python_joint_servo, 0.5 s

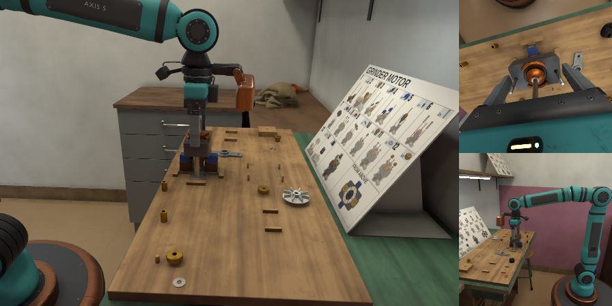R joints -20 -5 107 0 78 8, 566 181 120, -1 0 -100, -21 98 0, 103. Camera 807 -484 357, -22 90 -38, 97 25 2
arm.servo_j([-0.345, -0.092, 1.873, -0.001, 1.369, 0.132])
arm.gripper.move(0.103)

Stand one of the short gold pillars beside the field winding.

arm.servo_j([-0.298, -0.111, 1.725, -0.002, 1.535, 0.085])
